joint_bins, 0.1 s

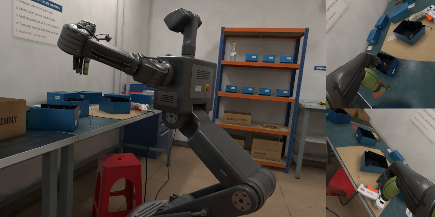R joints 72 64 -46 104 99 -76 -11, 472 -259 912, 8 11 -99, 64 75 13, 0, tips 21 44 80, 18 48 124, 6 43 75, -10 40 66, -22 39 60. L joints 126 66 -100 111 98 -71 22, 452 246 966, 2 0 -100, -91 42 -1, 75, tips 15 -1 125, 21 -92 125, 4 -92 126, -12 -93 122, -28 -94 108. Torso joints 225. Base. Camera -609 974 965, 60 -79 -12, -79 -61 7

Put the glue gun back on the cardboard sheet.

127 129 128 128 129 128 127 0 128 128 128 128 128 128 128 128 128 128 128 128 128 128 128 128 127 128 128 128 128 129 202 128 128 128 128 128 128 128 128 128 128 128 128 128 128 128 128 141 143 128
